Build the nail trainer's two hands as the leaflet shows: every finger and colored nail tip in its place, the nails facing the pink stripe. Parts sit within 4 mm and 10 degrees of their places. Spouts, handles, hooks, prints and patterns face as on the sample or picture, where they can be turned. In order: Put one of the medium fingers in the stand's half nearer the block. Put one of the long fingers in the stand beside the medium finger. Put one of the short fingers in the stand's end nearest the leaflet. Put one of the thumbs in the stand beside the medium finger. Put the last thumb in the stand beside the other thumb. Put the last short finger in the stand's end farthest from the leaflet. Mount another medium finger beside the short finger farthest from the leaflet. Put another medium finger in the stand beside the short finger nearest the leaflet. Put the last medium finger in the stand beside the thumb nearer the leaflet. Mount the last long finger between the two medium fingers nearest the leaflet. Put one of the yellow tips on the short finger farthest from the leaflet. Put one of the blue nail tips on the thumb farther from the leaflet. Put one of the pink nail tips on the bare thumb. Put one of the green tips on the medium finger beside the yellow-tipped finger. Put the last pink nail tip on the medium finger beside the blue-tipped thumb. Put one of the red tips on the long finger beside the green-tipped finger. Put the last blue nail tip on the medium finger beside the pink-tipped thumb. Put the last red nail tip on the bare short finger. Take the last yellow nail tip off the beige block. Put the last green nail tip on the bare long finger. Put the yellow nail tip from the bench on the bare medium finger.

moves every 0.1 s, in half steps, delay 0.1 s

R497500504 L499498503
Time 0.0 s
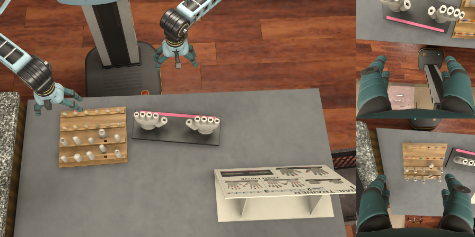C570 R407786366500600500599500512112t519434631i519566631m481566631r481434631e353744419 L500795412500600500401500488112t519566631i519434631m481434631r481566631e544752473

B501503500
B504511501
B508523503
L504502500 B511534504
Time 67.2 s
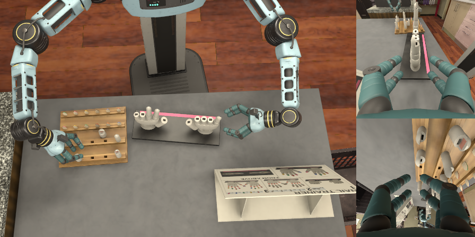C570 R413832340550586490496513599017t519483631i519517631m481517631r481483631e382773422 L548833370409541507508500600054t519535631i519465631m481465631r481535631e592789440

R501546502
R501538502
R502530504t500505500i500495500m500495500r500505500
R501518502
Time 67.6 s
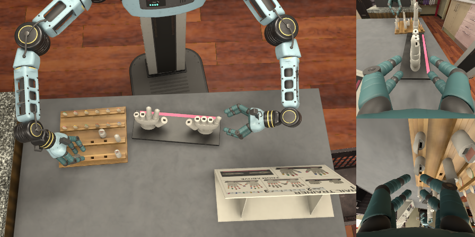C570 R413839340550586490497513599017t519483631i519516631m481517631r481483631e383776421 L548834370409541507508500600054t519535631i519465631m481465631r481535631e592789440

Rt500505500i500495500m500495500r500505500
Rt500505500i500495500m500495500r500505500
Rt500505500i500495500m500495500r500505500
Rt500500499i500499500m500495500r500505500
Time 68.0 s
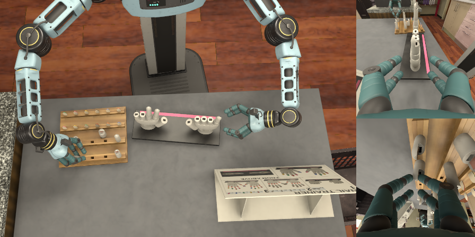C570 R413841340550586490497513599007t519489632i519512632m481511631r481489631e384776421 L548833370409541507508500600054t519535631i519465631m481465631r481535631e592789440

Rt500499499m500495500r500505500
Rt500507497i500490496m500493497r500507497
Rt500519492i500474486m500478487r500522487
R502490504t500528484i500462473m500466473r500534473
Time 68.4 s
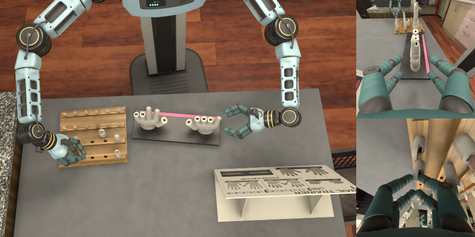C570 R413841340550586490497513599005t519489631i519511632m481506631r481494631e384776421 L548834370409541507508500600054t519535631i519465631m481465631r481535631e592789440

R500478504t500529482i500458467m500463469r500537469
R500460504m500464470r500536470
R502446504t500527483
R501442502
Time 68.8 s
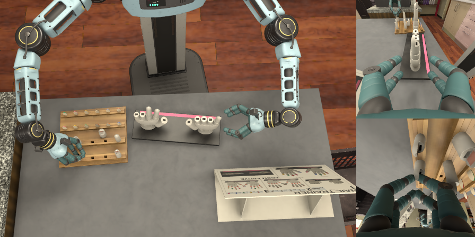C570 R412837340550586490497513599002t519492630i519510631m481505630r481495630e383775422 L548834370409541507508500600054t519535631i519465631m481465631r481535631e592789440

R501444502
R501462502
hold
R502492504
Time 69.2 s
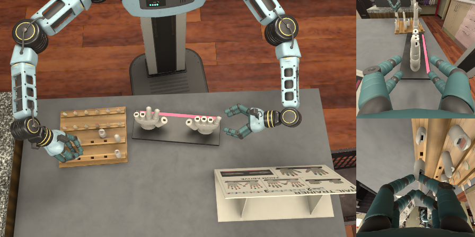C570 R413830340550586490498513599002t519492630i519510631m481505630r481495630e382772422 L548834370409541507508500600054t519535631i519465631m481465631r481535631e592789440

hold
hold
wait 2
R502480504
R506460503
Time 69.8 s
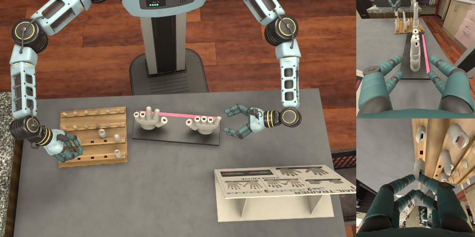C570 R413829340550586490497513599002t519492630i519510631m481505630r481495630e382772422 L548834370409541507508500600054t519535631i519465631m481465631r481535631e592789440

R531440510499500503500 L491502505
R560432517501500506500 L481506506
R598432529501500513500t500526484i500458466e497466499 L464514506
R628440537502500520500 L454520507
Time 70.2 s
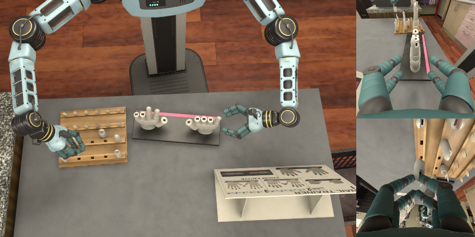C570 R420819342547587490497513599002t519492630i519510631m481505630r481495630e380769423 L546834371409541507508500600054t519535631i519465631m481465631r481535631e592790440

R649450544503500526500 L447524506
R657462546504500528500 L445524507
R661470549504502528500 L451522506
R660478551504502528500 L457516505t500494500i500506500m500506500r500494500
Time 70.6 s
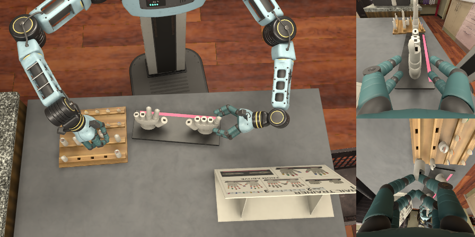C570 R444813348534594491496511599002t519492630i519510631m481505630r481495630e385764418 L537838371409541508508500600054t519535631i519465631m481465631r481535631e590792441

R661486553504502528500 L468512504t500488500i500512500m500512500r500488500
R660492554504500528500 L477508504t500488500i500512500m500512500r500488500
R661502556504500528500e617472438 Lt500488500i500512500m500512500r500488500
R657510558502502529500 Lt500498500i500505499m500505499r500495499
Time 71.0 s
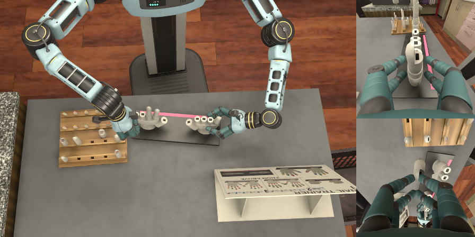C570 R470811356518598493495508600002t519492630i519510631m481505630r481495630e400760408 L533840372409541507508500600030t519522631i519476631m481476631r481524631e589794440

R655522563502502529500 Lt500488497i500519494m500519494r500481494
R647532565501502527500 Lt500497499i500505499m500505499r500495499
R625546566503500521500 Lt500486496i500520493m500520493r500481493
R598554563501500515500 Lt500477490i500533483m500533483r500467483
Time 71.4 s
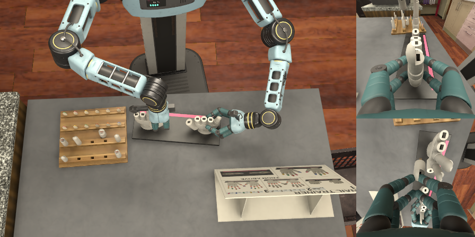C570 R494816365503600495495505600002t519492630i519510631m481505630r481495630e422758401 L533841372409541507508500600024t519520631i519480631m481480631r481519630e589794441

R565556551500500509500 L497498504t500474487i500539477m500538477r500462478
R536550540 Lt500476488i500536479m500536479r500465480
R514536526 Lt500478490i500534481m500534481r500467482
R502524517 Lt500479490i500533482m500533482r500469483
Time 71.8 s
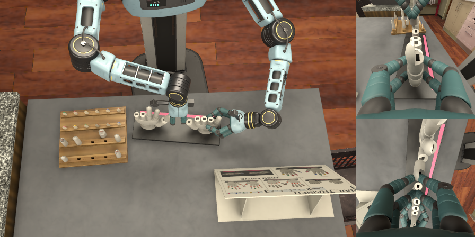C570 R502824372498600495495505600002t519492630i519510631m481505630r481495630e431761400 L533841372409541507508500600022t519518630i519481630m481481630r481518630e590794441

L497500504t500480491i500532483m500532483
L499502503r500470484
Ri500458464
R498500501
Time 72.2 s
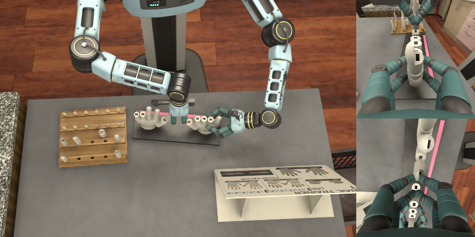C570 R502826373499600495495505600002t519492630i519510631m481505630r481495630e431761400 L533841372409541507508500600022t519518630i519480630m481481630r481518630e589794441

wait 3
L499502503500500500500i500532484m500531484
hold
hold
R496500500 Lt499481492
hold
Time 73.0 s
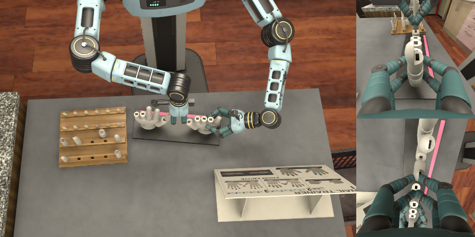C570 R502826373499600495495505600002t519492630i519510631m481505630r481495630e431762400 L533841372409540507508500600022t519518630i519480630m481481630r481518630e589794441

hold
hold
hold
R495500503500500496500
R491502505499500494500
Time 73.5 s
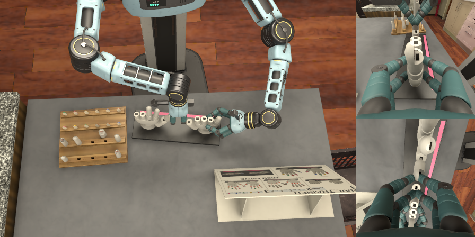C570 R502826373499600495495505600002t519492630i519510631m481505630r481495630e430762400 L533841372409540507508500600022t518518630i519480630m481481630r481518630e589794441

R489506504499500494500
R489510504
R490512503
R492514502
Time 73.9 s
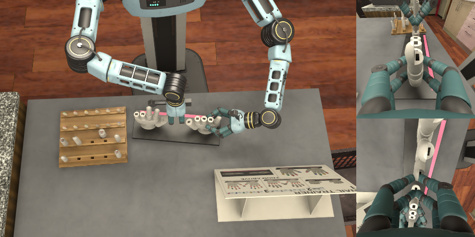C570 R500828373502600494495506600002t519492630i519510631m481505630r481495630e427762400 L533841372409541507508500600022t518518630i519480630m481481630r481518630e589794441

R495510503t500525485
hold
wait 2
R494508501
R492512502
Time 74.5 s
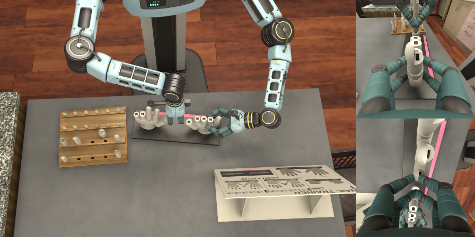C570 R500828373502600494495506600002t519492630i519510631m481505630r481495630e427763400 L533841372409540507508500600022t518518630i519480630m481481630r481518630e589794441

R490516503
R489518501
R489520501
R489520501
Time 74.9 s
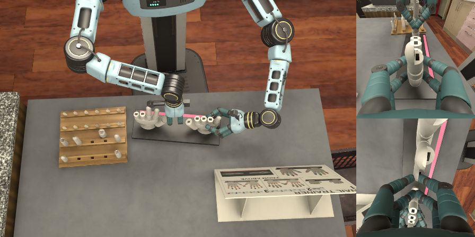C570 R499830374502600494495506600002t519492630i519510631m481505630r481495630e426764400 L533841372409540507508500600022t518518630i519480630m481481630r481518630e589794441

hold
R492512502
hold
hold
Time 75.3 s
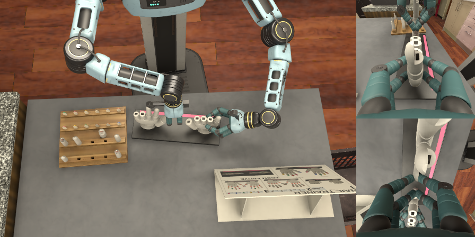C570 R499831374501600494495506600002t518491630i519509631m481505630r481495630e426764400 L532841372409540507508500600022t518518630i519480631m481481630r481518630e589794440

hold
R496506500t500514494i500475486m500480488r500520488 L503500501t500490497i500517494m500517494r500484494
R498502501t500499500i500499500m500501500r500501500 L503498501t500499500i500499500m500499500r500499500
R500500500t500498500i500502500m500502500r500498500 Lt500502500i500498500m500498500r500502500
Rt500496500i500504500m500504500r500496500 Lt500504500i500496500m500496500r500504500
R500498500t500492500i500507499m500509500r500490500 Lt500511500i500490500m500490500r500511500
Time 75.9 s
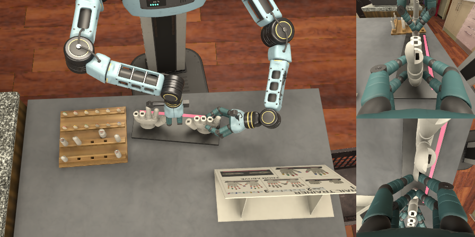C570 R499831374501600495495505600008t518489630i519512631m481508630r481493630e426764400 L533841372409541507508500600028t519521631i519478631m481478631r481521631e589794441

R500492500t500491500i500508499m500509500r500490500 Lt500516500i500486500m500486500r500516500
R499474503t500495501i500508500m500508501r500492501 Lt500512500i500489500m500489500r500512500
R499454503i500502500 Lt500506500
R499434503t500501500r500498500
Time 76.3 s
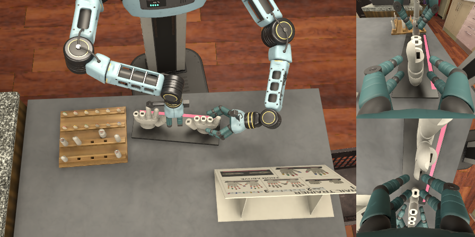C570 R499828374502600494495506600023t518481631i519520631m481517631r481484631e426763400 L533840372409541507508500600054t519535631i519466631m481466631r481534631e590794441

R497422504r500498500
R494414501499500498500m500501500
R484412500502500495500m500499500r500499500
R451412495505502484500t500503499i500495499m500494498r500506499
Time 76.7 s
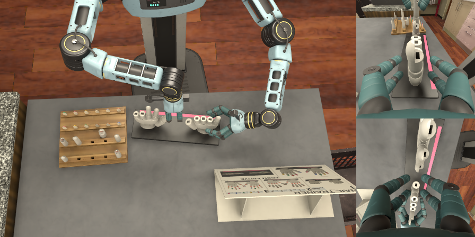C570 R498815374503600494495506600020t518482631i519519631m481517631r481482631e424757401 L533841372409540507508500600054t519535631i519465631m481465631r481535631e590794441

R412418489509504470500t500501500i500498500m500499500r500501500
R371428484512506455500t500504499i500494498m500493498r500507498
R341442480515506444500t500499501i500501501m500501501r500499501
R326460477518508438500t500499501i500501501m500502501e322540595
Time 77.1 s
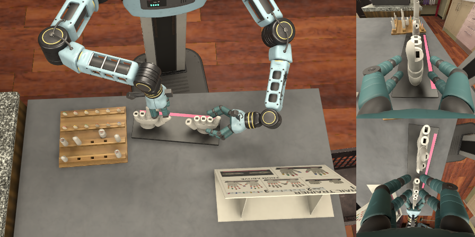C570 R482803371523597499498501600014t518485630i519515630m481513630r481486630e402758407 L533841372409540507508500600054t519535631i519465631m481465631r481535631e590794441

R321476477520508437500m500504501r500497501e342540612
R320496475522508436500
R323514476522506436500
R333536478520506437500
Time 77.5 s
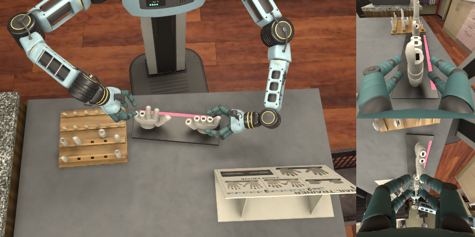C570 R454801368556582508501490600017t518483631i519517631m481516631r481484631e379765425 L533840372409541507508500600054t519535631i519465631m481465631r481535631e589794441

R350560480518506442500
R385580486513504454500
R424592491509504470500
R461592496505502484500
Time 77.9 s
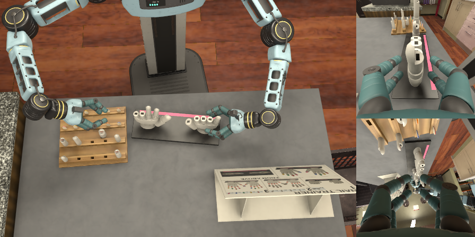C570 R434811365578562512499481598017t518483631i519517631m481517631r481484631e373770433 L532840372409541507508500600054t519535631i519465631m481465631r481535631e589794441

R484586500
R496572502
R502560504
R502544504
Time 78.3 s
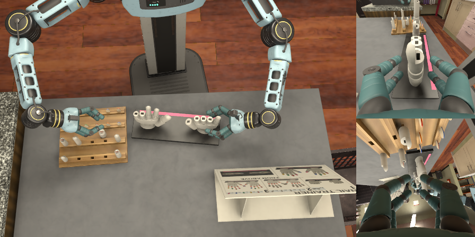C570 R432824365580559513499480598017t518483631i519517631m481517631r481484631e375774432 L533840372409541507508500600054t519535631i519465631m481465631r481535631e589794441

R502530504
hold
hold
hold
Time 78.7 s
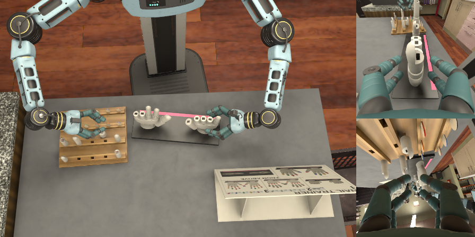C570 R432828365579559513499481598017t518483631i519517631m481517631r481484631e375775431 L533840372409541507508500600054t519535631i519465631m481465631r481535631e589794441

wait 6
R502498504
hold
hold
R502508504
R503518505
R503528505
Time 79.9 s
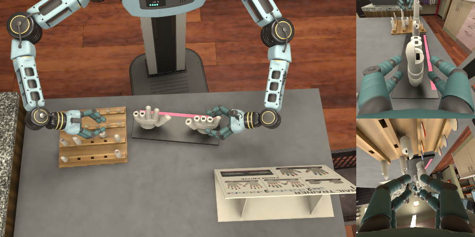C570 R432829365579560513499481598017t518483631i519517631m481517631r481484631e375775431 L533840372409541507508500600054t519535631i519465631m481465631r481535631e589794441

R502534504
R501536502
R501538502
R502536504
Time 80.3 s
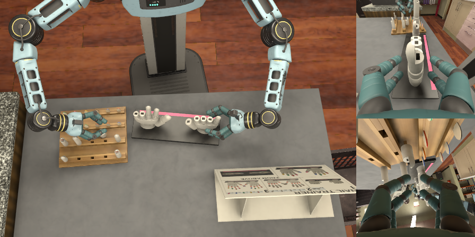C570 R432835365579559513499480598017t518483631i519517631m481517631r481484631e376777430 L533840372409541507508500600054t519535631i519465631m481465631r481535631e589794441

R501532502
R501524502
R501516502t500505500i500495500m500495500r500505500
hold
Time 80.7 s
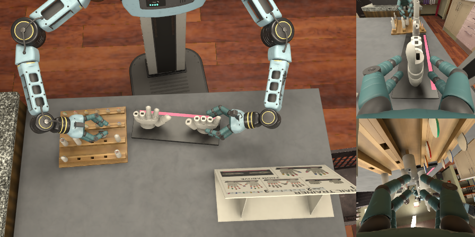C570 R432840365579559513499480598016t518484631i519516631m481516631r481484631e377779429 L533840372409541507508500600054t519535631i519465631m481465631r481535631e589794441

R502504504t500506500i500495500m500495500r500505500
R502502504t500506500i500495500m500495500r500505500
Rt500506500i500495500m500495500r500505500
Rt500500499i500499500m500495500r500505500
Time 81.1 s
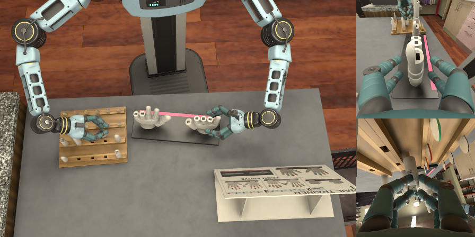C570 R432840365579560513499481598006t518490632i519512632m481510631r481490631e377779429 L533840372409541507508500600054t519535631i519465631m481465631r481535631e589794441

Rt500499499m500495500r500505500
Rt500507497i500489496m500493497r500507497
R501498502t500519492i500473486m500478487r500522487
R501490502t500528484i500461473m500466473r500534473
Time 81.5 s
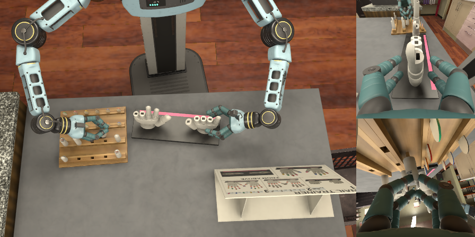C570 R432840365579560513499481598003t518491631i519511632m481506631r481494630e377779429 L533841372409541507508500600054t519535631i519465631m481465631r481535631e589794441

R501478502t500529481i500458467m500463469r500536469
R501460502m500464470
R501446502t501527482
R502442504r500535471e491476505
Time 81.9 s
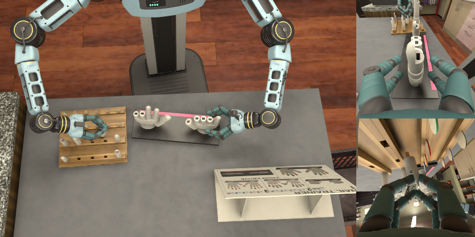C570 R432836365579560512499481598001t518493630i519511632m481505630r481496630e376778430 L532841372409541507508500600054t519535631i519465631m481465631r481535631e589794441

R500446504
R502462504
R501478502
R501490502
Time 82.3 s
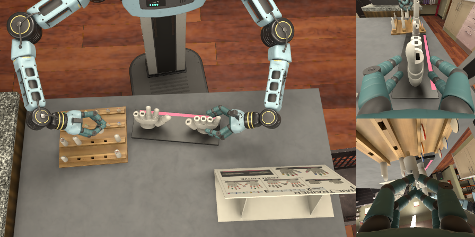C570 R432829365579560512499481598001t519493630i519511632m481505630r481496630e375775431 L533840372409541507508500600054t519535631i519465631m481465631r481535631e589794441

hold
hold
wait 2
R506478503496496502500
R513456507489492504500
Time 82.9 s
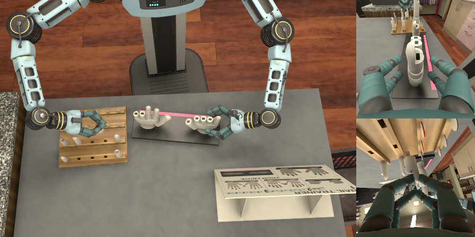C570 R432828365579560513499481598001t519493630i519511632m481505630r481496630e375774431 L533840372409541507508500600054t519535631i519465631m481465631r481535631e589794441

R528434510474480510500t499526483i500458466
R543428515460470515500
R552434520452460520500
R554446520448454522500
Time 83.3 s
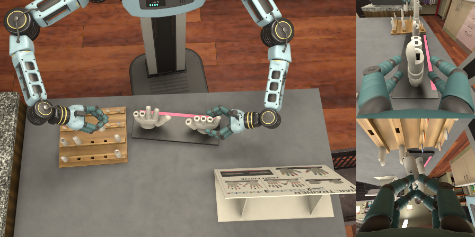C570 R438818367573567512486498599001t518493630i519511631m481505630r481496630e374771433 L532840372409541507508500600054t519535631i519465631m481465631r481535631e589794441

R554456520449450523500
R554462519449448523500
R556466519452446524500
R556472519453444523500
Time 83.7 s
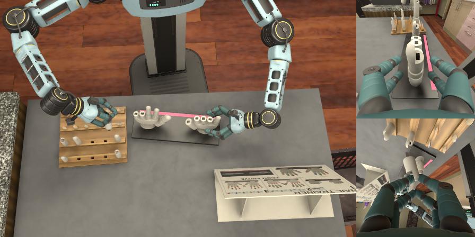C570 R446812370560580510458521588001t518493630i519511631m481505630r481496630e375769431 L533841372409541507508500600054t519535631i519465631m481465631r481535631e589794441

R556474519458442523500
R555476518461440524500
R557480517463438525500
R557482517464438526500e543482449
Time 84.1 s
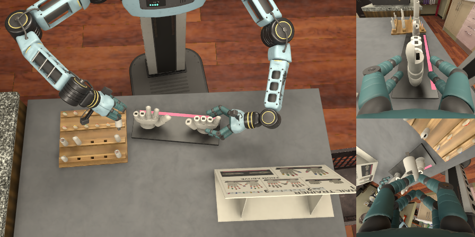C570 R455808372545589508429531563001t518493630i519511631m481505630r481496630e379767425 L533841372409541507508500600054t519535631i519465631m481465631r481535631e589794441

R557484517467436527500e548476451
R554484516470436528500e555480447
R555484513473434526500e562482446
R555486513476434527500e567484447
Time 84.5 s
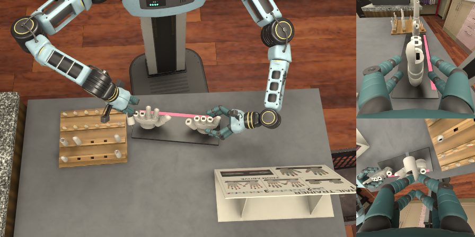C570 R463806374528596505407526528001t518493630i519511631m481505630r481496630e387764417 L533841372409541507508500600054t519535631i519465631m481465631r481535631e589794441

R554488511479432528500e571478450
R554492511481432528500
R555490509484432529500
R555492509487432530500
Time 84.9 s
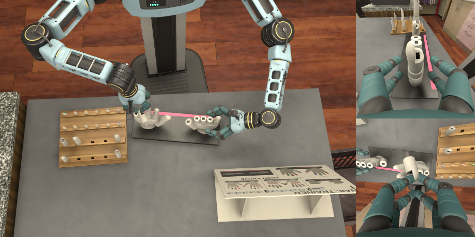C570 R472805375511599502401511489001t518493630i519511631m481505630r481496630e398761409 L533841372409541507508500600054t519535631i519465631m481465631r481535631e589794441

R555494509491432530500t501526484i500458465
R555496509494432531500
R556498506497432531500
R557498503499432532500 L497498504t500494500i500506500m500506500r500494500
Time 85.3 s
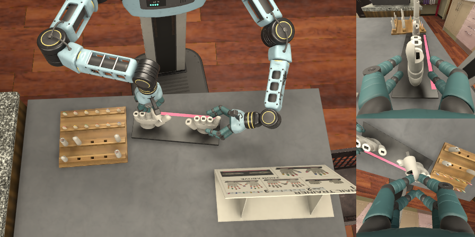C570 R480804376493600499412494452001t519493630i519511631m481505630r481496630e413758403 L533841372409541507508500600054t519535631i519465631m481465631r481535631e589794441

R557502503504432532500e606466485 Lt500488500i500512500m500512500r500488500
R557506503507432533500e611456494 L496498505t500488500i500512500m500512500
R557510503509432534500e616452503 Lt500488500i500512500m500512500r500488500
R558516502512434534500e620460512 Lt500497499i500505499m500505499r500496499
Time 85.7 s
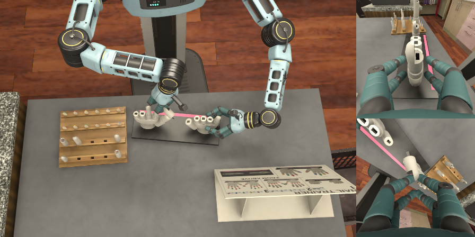C570 R489805376475597497439482423001t519493630i519511631m481505630r481496630e430752401 L532840372409541507508500600030t519523631i519476631m481477631r481524631e590794441

R559530500514436533500e622484515 Lt500488496i500519494m500519494r500481494
R557546501515442531500 Lt500480491i500532484m500532484r500468485
R544564501512456521500 Lt500473487i500541475m500541475r500461476
R527576503507472512500
